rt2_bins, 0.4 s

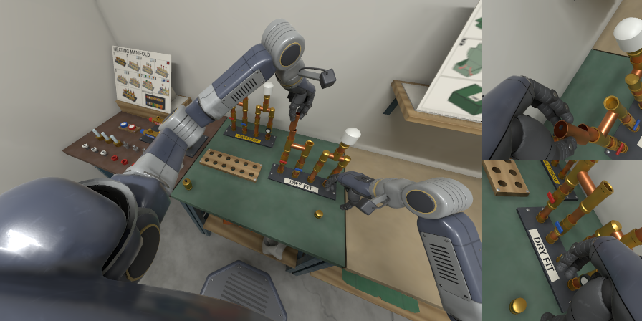R 444 -174 963, 0 0 -100, 79 61 0, 53, tips 15 13 124, 24 81 125, 6 80 125, -10 41 66, -21 39 60. L 578 25 1135, 0 0 -100, -88 48 0, 14, tips 15 -32 124, 24 -60 125, 7 -61 125, -10 -43 56, -22 -42 51. Base. Head 22 51. Camera 105 27 1445, 59 24 -77, 37 -93 0

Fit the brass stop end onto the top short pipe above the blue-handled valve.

0 128 128 62 128 128 128 115 128 128 128 128 128 128 128 128 128 128 128 128 128 128 128 138 76 104 129 128 124 255 129 123 126 127 130 128 127 130 127 128 128 128 128 128 128 128 128 128 128 128
